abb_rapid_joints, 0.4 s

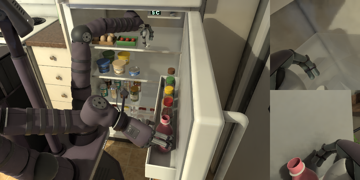R joints -11 -19 22 143 -84 29 152, 490 -55 43, 53 58 -62, 74 -67 0, 76, tips 15 -3 140, 23 89 141, 6 89 141, -9 32 70, -22 32 62. L joints 86 -9 33 92 -26 33 32, 332 742 41, 15 16 -98, -32 -93 -20, 62, tips 15 -3 140, 24 -80 141, 7 -80 140, -9 -32 70, -22 -32 62. Torso joints 198. Camera 508 -546 585, -17 79 -59, 98 19 -2
T_ROB_R: MoveAbsJ [-10.6,-18.8,22.0,142.8,-84.0,29.2,152.2], vmax, fine, tool0;
T_ROB_R: g_MoveTo 76.4;
T_ROB_R: Set_thumb [15.3,-2.6,140.3];
T_ROB_R: Set_index [23.4,88.7,140.6];
T_ROB_R: Set_middle [6.2,88.8,140.6];
T_ROB_R: Set_ring [-8.8,32.2,69.7];
T_ROB_R: Set_little [-22.1,31.7,61.9];
T_ROB_L: MoveAbsJ [85.8,-9.4,33.4,92.5,-26.3,33.3,32.2], vmax, fine, tool0;
T_ROB_L: g_MoveTo 62.0;
T_ROB_L: Set_thumb [15.3,-3.4,140.0];
T_ROB_L: Set_index [23.6,-80.3,140.8];
T_ROB_L: Set_middle [6.6,-80.4,140.3];
T_ROB_L: Set_ring [-8.7,-32.4,70.0];
T_ROB_L: Set_little [-22.4,-31.7,62.5];
Set_torso [197.9];

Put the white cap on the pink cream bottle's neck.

T_ROB_R: MoveAbsJ [-9.0,-15.1,22.5,143.2,-92.7,29.1,160.6], vmax, fine, tool0;
T_ROB_R: g_MoveTo 66.5;
T_ROB_R: Set_thumb [15.3,2.0,139.9];
T_ROB_R: Set_index [23.7,81.5,140.6];
T_ROB_R: Set_middle [6.2,81.4,140.6];
T_ROB_R: Set_ring [-8.8,32.2,70.8];
T_ROB_R: Set_little [-22.1,31.7,63.0];
T_ROB_L: MoveAbsJ [84.9,-5.8,33.4,88.6,-25.8,38.3,30.5], vmax, fine, tool0;
T_ROB_L: g_MoveTo 51.7;
T_ROB_L: Set_thumb [15.4,-8.5,140.0];
T_ROB_L: Set_index [23.6,-75.6,140.8];
T_ROB_L: Set_middle [6.5,-75.8,140.3];
T_ROB_L: Set_ring [-8.7,-32.2,70.5];
T_ROB_L: Set_little [-22.3,-31.7,63.2];
